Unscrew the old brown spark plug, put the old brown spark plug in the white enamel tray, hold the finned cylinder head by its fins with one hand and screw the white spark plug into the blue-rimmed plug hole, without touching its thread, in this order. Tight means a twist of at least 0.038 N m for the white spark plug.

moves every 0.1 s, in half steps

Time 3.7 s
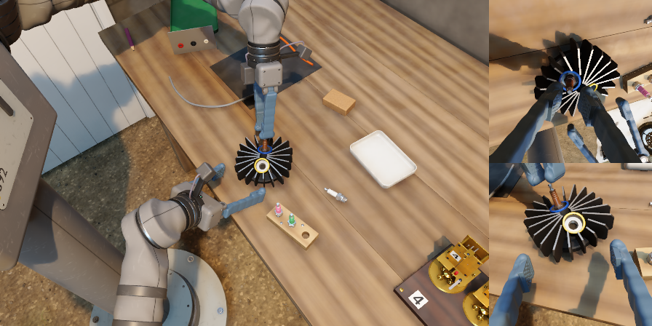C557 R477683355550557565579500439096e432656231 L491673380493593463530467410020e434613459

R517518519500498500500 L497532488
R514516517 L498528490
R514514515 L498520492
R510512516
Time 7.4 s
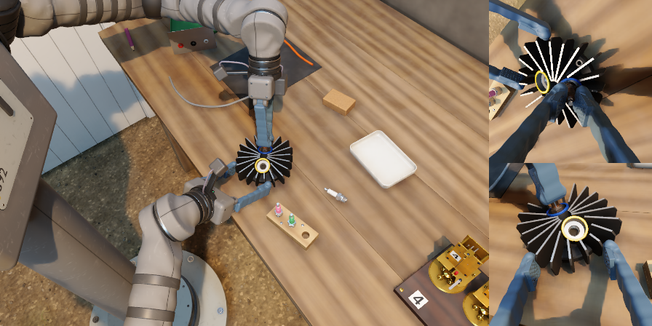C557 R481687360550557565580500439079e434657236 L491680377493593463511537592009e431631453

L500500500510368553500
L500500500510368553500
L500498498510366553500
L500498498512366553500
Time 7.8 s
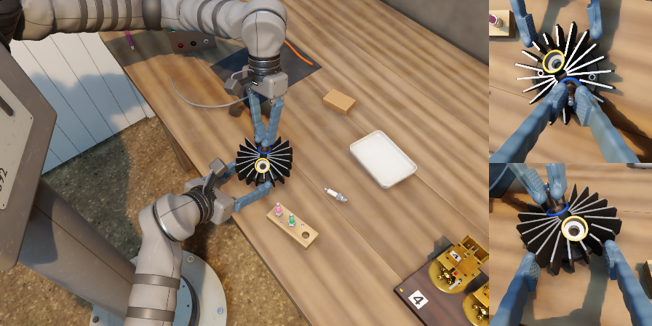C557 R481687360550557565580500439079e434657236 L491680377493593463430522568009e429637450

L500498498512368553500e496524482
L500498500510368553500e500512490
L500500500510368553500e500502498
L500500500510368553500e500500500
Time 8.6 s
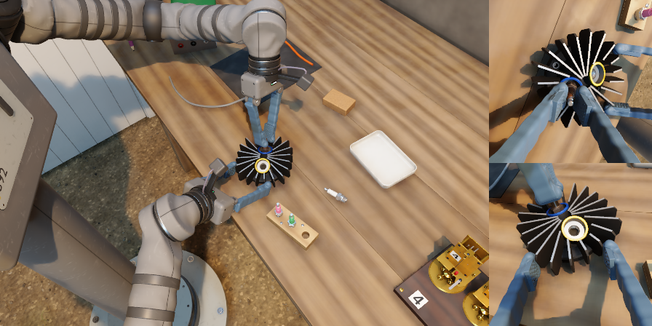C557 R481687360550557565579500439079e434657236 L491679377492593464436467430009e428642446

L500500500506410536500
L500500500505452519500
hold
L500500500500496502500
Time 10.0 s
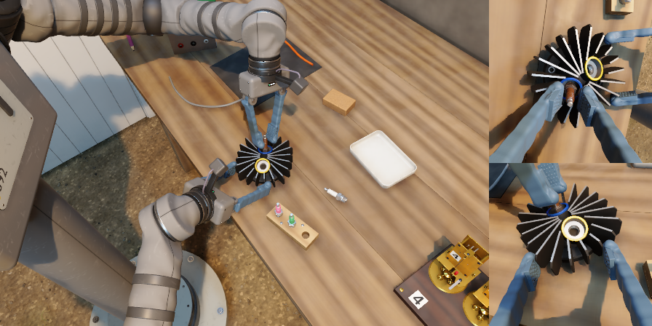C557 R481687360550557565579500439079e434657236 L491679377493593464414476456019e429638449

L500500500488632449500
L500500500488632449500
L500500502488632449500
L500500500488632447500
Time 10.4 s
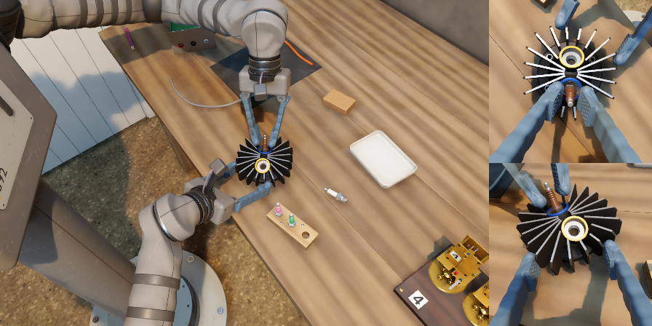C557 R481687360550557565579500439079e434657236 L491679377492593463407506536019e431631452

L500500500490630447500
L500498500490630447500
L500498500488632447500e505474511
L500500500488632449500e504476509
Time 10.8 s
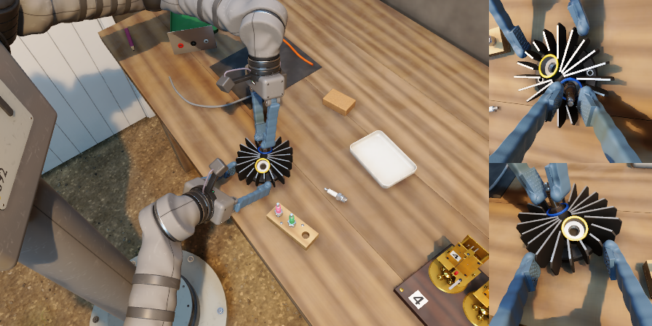C557 R481687360550557565579500439079e434657236 L491679377493593463468533589019e432625455

L500500500488632449500e504478509
L500500500490632447500
L500500502490632447500
L500500500490632447500
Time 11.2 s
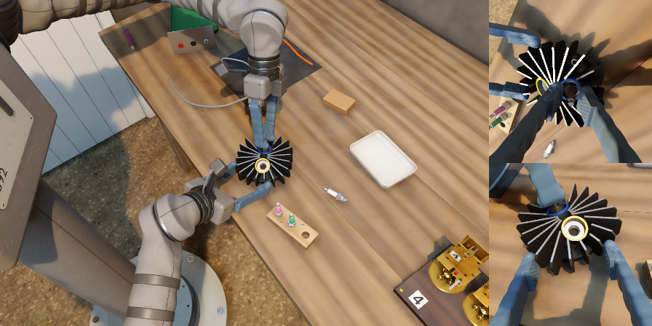C557 R481687360550557565579500439079e434657236 L491679377493593463544536582019e433621457

L500500500488632449500
L500500500488632449500
L500500502488630449500
L500500500490630449500
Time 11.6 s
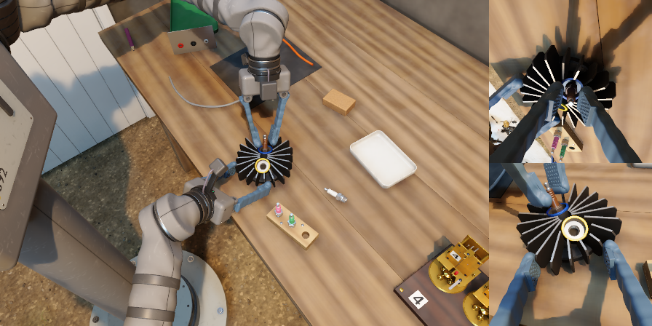C557 R481687360550557565579500439079e434657236 L491679377493593463599511509019e434616458

L500500500490632447500
L500498500490632447500
L500500500488632449500
L500500500488632449500
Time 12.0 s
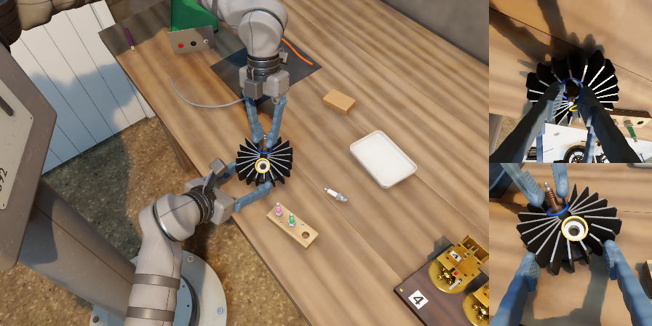C557 R481687360550557565579500439079e434657236 L491679377493593463572479434019e435612459

L500500500490632449500
L500500500491624451500
L500500500494586466500
L500500500496544484500
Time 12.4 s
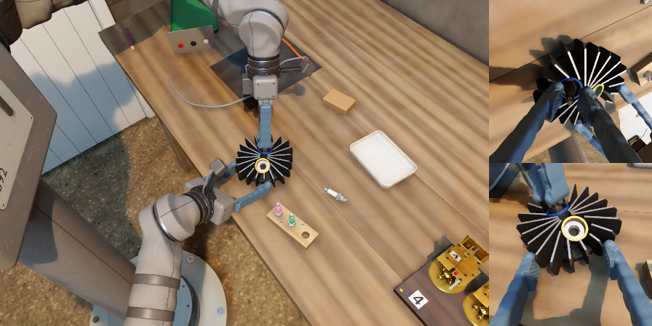C557 R481687360550557565579500439079e434657236 L490679377493593463501463407019e436609459

hold
hold
hold
L500500500500496500481
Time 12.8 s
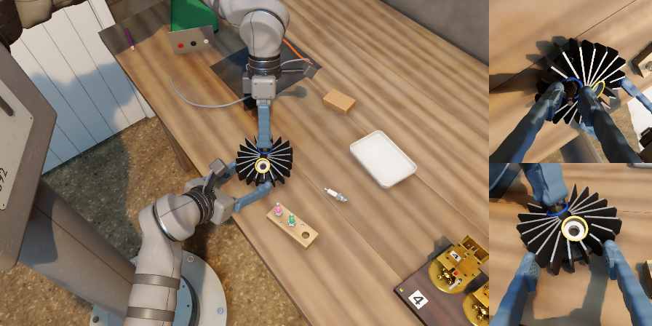C557 R481687360550557565579500439079e434657236 L491679377492593463495463407019e436609459

L500500500501488504500
L500500500504452518500e496514499
L500500500508414533500
L500498500509386545500
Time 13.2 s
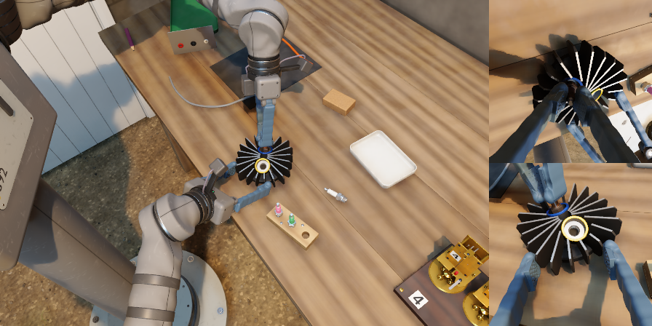C557 R481687360550557565579500439079e434657236 L490679377493593463522466409008e435611459

L500498500509376549500
L500498500510372551500
L500498500512372551500
L500498500512374551500
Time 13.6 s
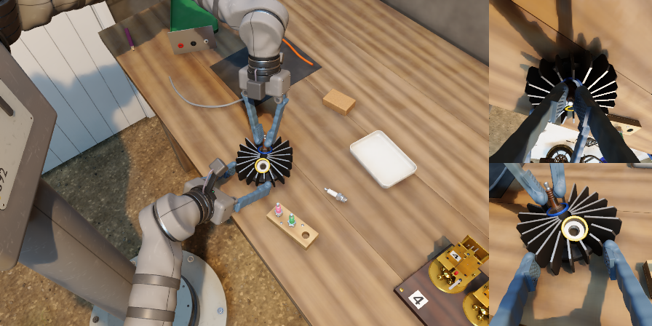C557 R481687360550557565580500439079e434657236 L491679377493593463587488453008e434614458

L500498500511374549500
L500498500509374549500
L500498502509374549500
L500498500509374549500
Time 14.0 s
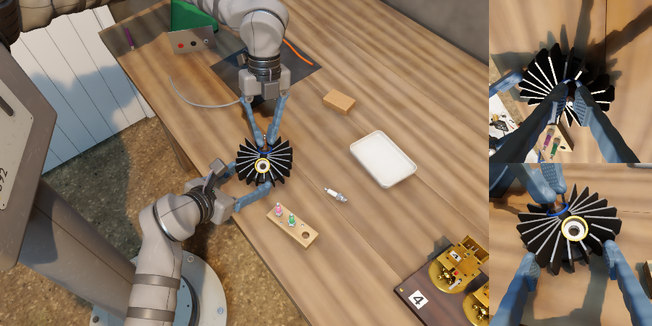C557 R481687360549557565580500440079e434657236 L491679377492593463590522538008e434617458

L500498500511374549500
L500498500512372551500e494528491
L500498500510372551500
L500500500509372549500
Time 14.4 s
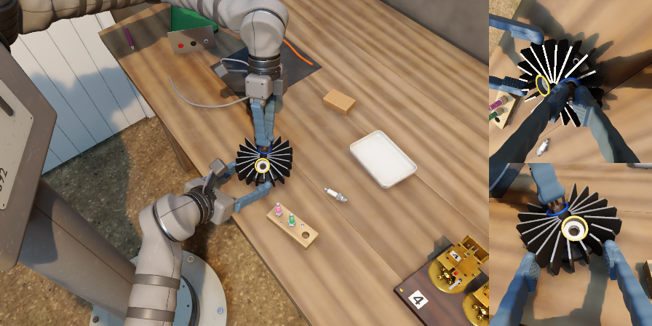C557 R481687360549557565580500439079e434657236 L491679377493593463537537586008e433622456

L498500500509374549500
L498498500512374551500
L498498500510374551500
L500498500510374551500
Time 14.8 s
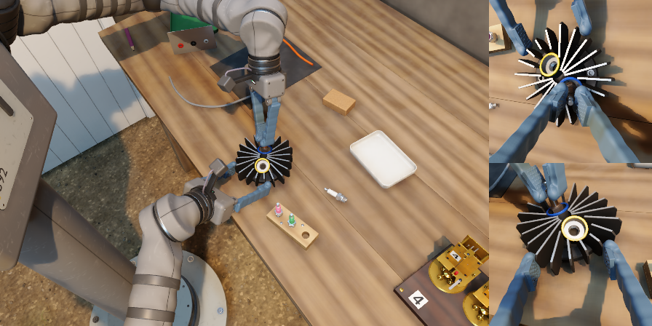C557 R481687360549557565580500440079e434657235 L491679378493593463445527579008e431626455

L500498500510374551500
R500500500500502500500 L500498500512374551500e495534481
L500498500512374551500
L500498500510374551500
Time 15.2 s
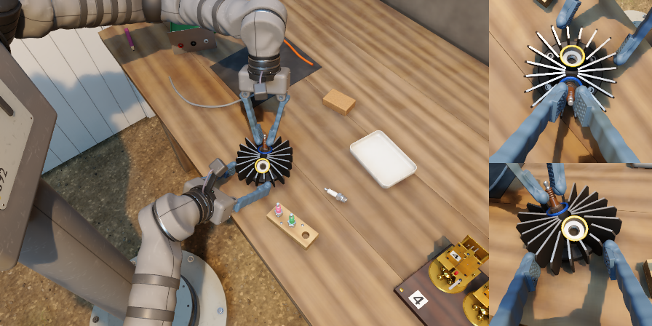C557 R481687360550557565579500439079e434658236 L491679378493593464403502525008e430632452

L500500500509374549500
L500498500509374549500
L500498500509374549500
L500498500510374551500
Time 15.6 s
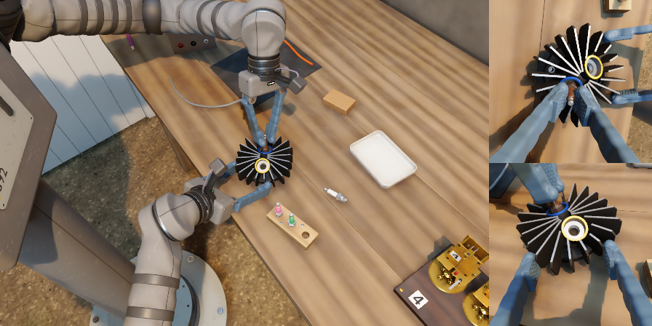C557 R481687360550558565579500439079e434658236 L491679378493593463424471442008e429638449

L500498500509380547510
R500500500 L500498500506414534500e495528479
L500498500504454518500
L500498500502484508500
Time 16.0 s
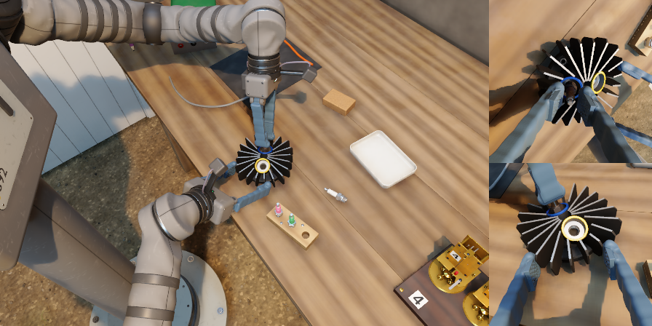C557 R481687360550558565579500439079e434658236 L491679378493593463467463413018e428643445

hold
hold
hold
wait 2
L500500500496544482500
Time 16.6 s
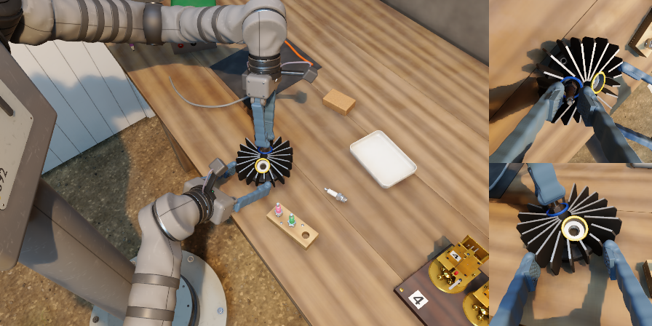C557 R481687360550557565579500439079e434658236 L491679377492593463466463413018e428643445

L500500500492588465500
L500500500489618453500
L500500500488626449500
L500500500488628449500
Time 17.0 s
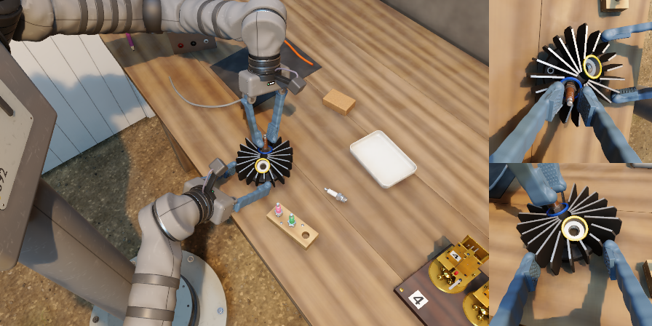C557 R481687360550557565579500439079e434658236 L491679377493593463416474452018e429638449

L500500500490628449500e505468519
L500500502490626449500e506470517
L500500500490626449500e506472515
L500500500489628451500
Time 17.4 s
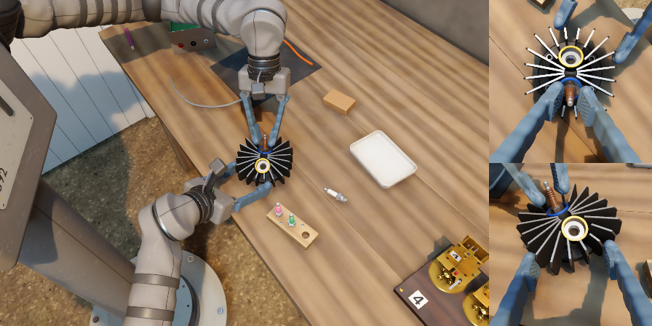C557 R481687360550557565579500439079e434658236 L491679377493593464408508538018e430632452

L500500500489628451500
L500500500488628449500
L500500500490626449500
L500500500490626449500
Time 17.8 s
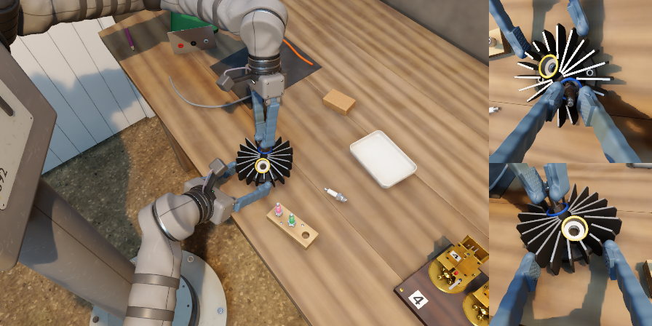C557 R481687360550557565579500439079e434658236 L491679377493593463469533589018e432626455

L500498500488628449500
L500500502489628451500
L500500502489628451500
L500500500490628449500
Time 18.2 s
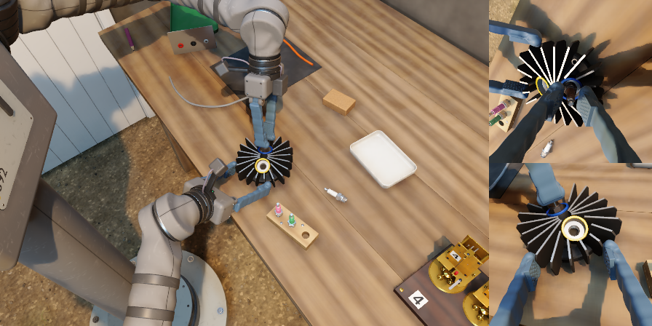C557 R481687360550557565579500439079e434658236 L491679378492593463551535578018e433621457

L500500500488628449500
L500500500488628449500e501484506
L500500500488626449500
L500500500490626449500
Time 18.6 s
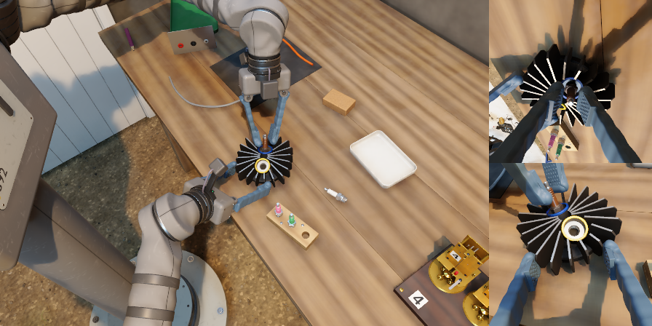C557 R481687360550557565579500439079e434658236 L491679377493593463598513513018e434617458

L500500500490626449500
L500500500491628451500
L500500500491628451500
L500500500491628451500
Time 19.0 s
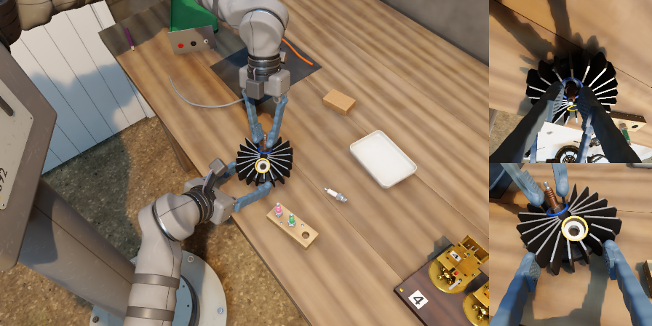C557 R481687360550557565579500439079e434658236 L491679377493593464577482439018e435613459

L500500500488628449500
L500498500488628449500
L500500500491620453500
L500500500495584468500
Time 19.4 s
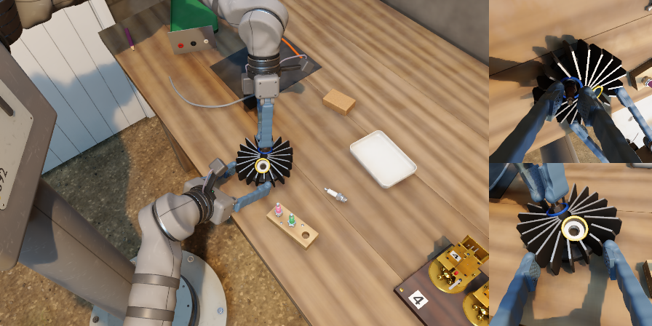C557 R481687360550557565579500439079e434658236 L491679377493593463506464407018e435610459

L500500500496542484500
hold
hold
hold
L500500500500498500482
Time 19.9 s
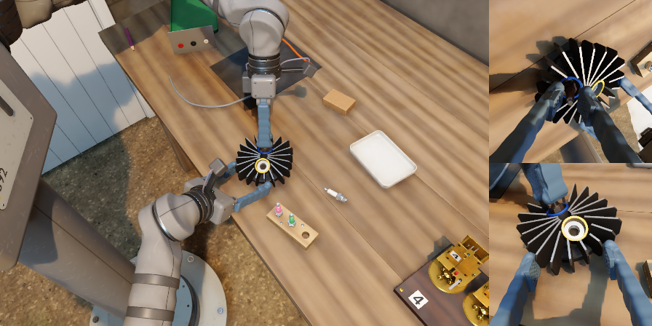C557 R481687360550557565579500439079e434658236 L491679377492593463495463407018e436609459

L500500500501488504500
L500500500505452519500
L500500502508412535500
L500500500511384547500
